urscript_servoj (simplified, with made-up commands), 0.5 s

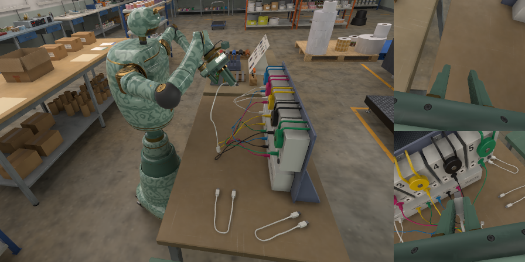R joints 98 44 -64 116 117 -143 131, 507 -235 1289, 64 -20 -74, -29 -96 1, 15. L joints 27 102 -58 138 32 -44 91, 370 401 1019, 66 0 -75, 0 -100 -1, 32. Torso joints 408. Base. Camera 526 -1124 1674, -17 80 -58, 98 17 -5
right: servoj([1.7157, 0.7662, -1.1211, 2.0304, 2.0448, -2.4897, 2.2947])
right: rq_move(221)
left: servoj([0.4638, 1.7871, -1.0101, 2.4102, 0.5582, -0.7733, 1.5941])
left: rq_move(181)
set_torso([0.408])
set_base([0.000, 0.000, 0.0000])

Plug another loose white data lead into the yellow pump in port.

right: servoj([2.0205, 0.4244, -1.4501, 1.9439, 2.1529, -2.3610, 2.5792])
right: rq_move(254)
left: servoj([0.4637, 1.7840, -1.0112, 2.4081, 0.5578, -0.7738, 1.5930])
set_base([0.000, 0.000, -0.0001])
